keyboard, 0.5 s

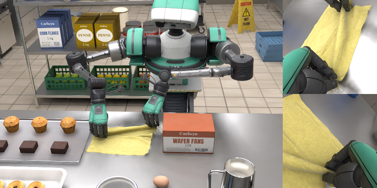R -190 854 1201, -1 100 5, 9 5 -99, 0, tips 15 39 126, 21 52 126, 4 49 127, -13 47 121, -27 49 109. L 10 847 1265, 4 100 6, 60 -7 80, 0, tips 14 -38 125, 20 -52 126, 4 -50 125, -12 -47 122, -28 -49 109. Camera 872, -2 48 88, 100 4 0

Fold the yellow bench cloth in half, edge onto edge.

R> f5 k2 e1 L> f3 w1 k1 e1 j1
